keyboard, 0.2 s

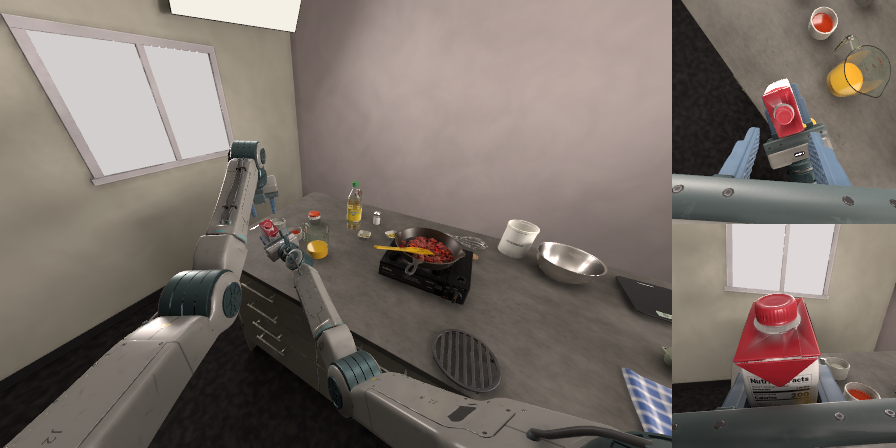R -253 470 711, -66 1 75, 73 -19 65, 45. L -234 336 650, -5 94 34, 95 -6 31, 50. Camera 669, 0 51 86, 100 0 0

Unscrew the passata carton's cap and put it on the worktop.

R> x6
